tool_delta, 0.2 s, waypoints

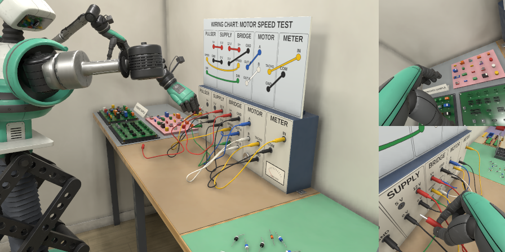R 18 336 1226, 35 87 35, 63 6 -77, 0, tips 15 35 125, 16 57 126, 7 45 63, -10 42 56, -22 41 51. L -320 157 1489, 0 100 0, -70 0 -71, 96, tips 15 12 123, 21 -106 124, 4 -106 125, -13 -107 122, -28 -104 102. Base. Camera 510, 0 31 95, 100 1 0

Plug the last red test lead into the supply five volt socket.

R501502505500503500499t502513496i502490496m500500501r500499501l501500501 L500500500500500500500 B500500500
